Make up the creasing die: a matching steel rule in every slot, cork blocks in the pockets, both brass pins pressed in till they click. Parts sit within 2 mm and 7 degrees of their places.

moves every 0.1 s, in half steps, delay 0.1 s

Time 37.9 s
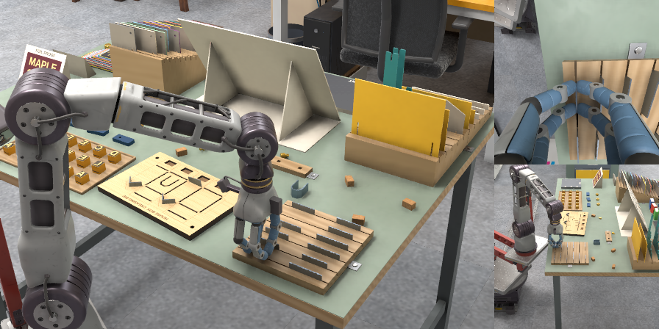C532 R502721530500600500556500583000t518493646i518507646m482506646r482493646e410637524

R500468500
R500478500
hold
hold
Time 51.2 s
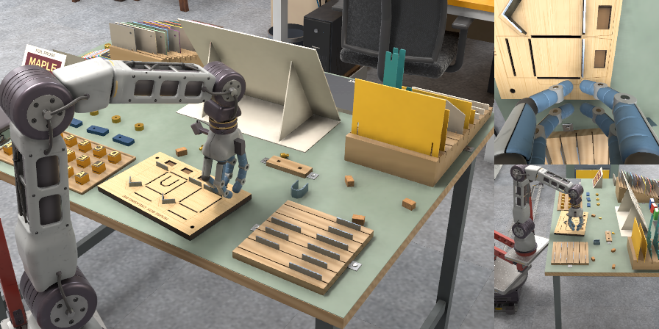C532 R487716576500600501562499578009t518488646i518512646m482512647r482488646e408637528

R590502385498492499500t500499500
R584502391498492499500
R565500419498494499500
R540500451
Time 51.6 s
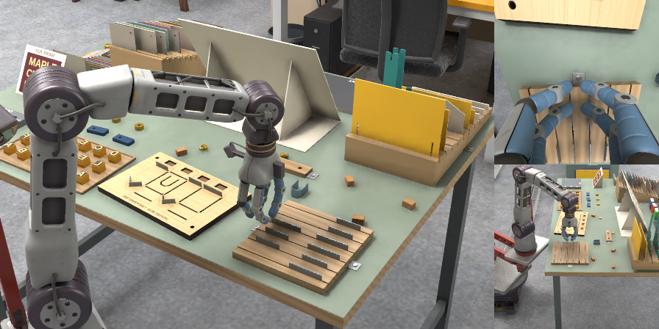C532 R506716552500600501558499582010t518487646i518513646m482513647r482487646e417638528

R519500478
hold
hold
hold
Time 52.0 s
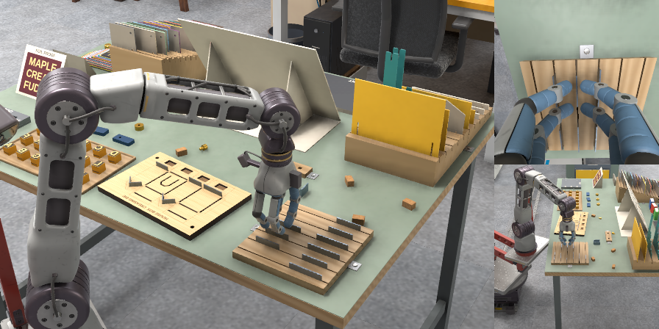C532 R512716545500600500557500582010t518487646i518513646m482513647r482487646e421639527

R500508500498498499500
R499516502
R501522503
R500522500
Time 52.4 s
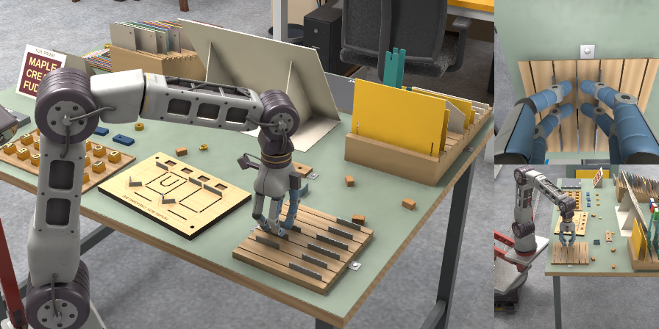C532 R512718545500600500556500583010t518487646i518513646m482513647r482487646e421639527

R500518500
R500510500t500501500i500499500m500498500r500501500
R500506500t500504500i500496500m500495500r500504500
R500502500
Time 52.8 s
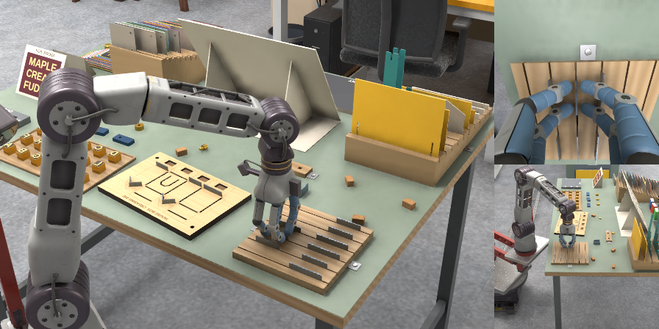C532 R512722545500600499556500583010t518487646i518513646m482513647r482487646e421639527

Rt500504500i500496500m500495500r500505500
Rt500504500i500496500m500494500r500505500
Rt500504500i500496500r500505500
Rt500504500i500495500m500499499r500500499
